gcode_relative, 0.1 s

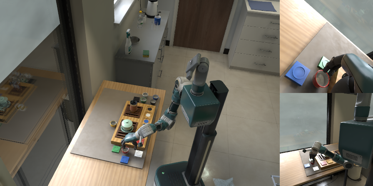R 461 -1 88, 0 -1 -100, 90 -44 1, 58, tips 15 10 124, 24 83 125, 6 83 125, -10 40 66, -22 40 59. Base. Camera 703 1066 1538, -20 -73 -66, -97 23 4

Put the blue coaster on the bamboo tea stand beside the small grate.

G91 G1 X10.5 Y10.7 Z-4.9 A0.0 B0.0 C0.0 S58.0
